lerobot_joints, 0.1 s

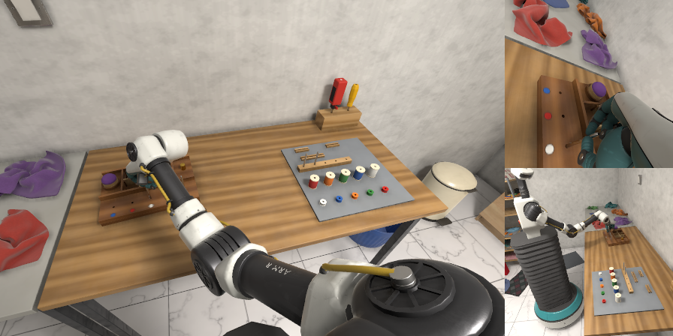R joints 45 -8 67 16 -73 -35, 663 -95 882, 9 3 -100, 79 61 9, 0, tips 18 37 106, 19 53 108, 6 44 67, -10 42 60, -22 41 54. Torso joints 348. Base. Head -37 43. Camera 77 -52 1453, 56 -44 -70, -60 -80 2
{"j1.pos": 44.7, "j2.pos": -7.6, "j3.pos": 66.8, "j4.pos": 16.1, "j5.pos": -73.2, "j6.pos": -34.5, "grip.pos": 0, "thumb_x.pos": 18.4, "thumb_y.pos": 36.5, "thumb_z.pos": 106.3, "index_x.pos": 18.9, "index_y.pos": 53.2, "index_z.pos": 108.1, "middle_x.pos": 6.4, "middle_y.pos": 44.1, "middle_z.pos": 67.0, "ring_x.pos": -9.6, "ring_y.pos": 41.6, "ring_z.pos": 59.9, "little_x.pos": -21.5, "little_y.pos": 40.7, "little_z.pos": 53.9, "t1.pos": 348.0, "forward.pos": 0.0, "left.pos": 0.0, "turn_left.pos": 0.0, "pan.pos": -36.9, "tilt.pos": 42.6}

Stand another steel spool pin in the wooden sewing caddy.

{"j1.pos": 44.7, "j2.pos": -7.6, "j3.pos": 66.3, "j4.pos": 16.2, "j5.pos": -72.7, "j6.pos": -34.7, "grip.pos": 0, "thumb_x.pos": 18.5, "thumb_y.pos": 39.2, "thumb_z.pos": 105.3, "index_x.pos": 19.9, "index_y.pos": 49.3, "index_z.pos": 106.1, "middle_x.pos": 6.3, "middle_y.pos": 44.2, "middle_z.pos": 66.9, "ring_x.pos": -9.7, "ring_y.pos": 41.6, "ring_z.pos": 59.7, "little_x.pos": -21.6, "little_y.pos": 41.0, "little_z.pos": 53.4, "t1.pos": 348.0, "forward.pos": -0.1, "left.pos": 0.2, "turn_left.pos": 0.0, "pan.pos": -36.7, "tilt.pos": 42.6}
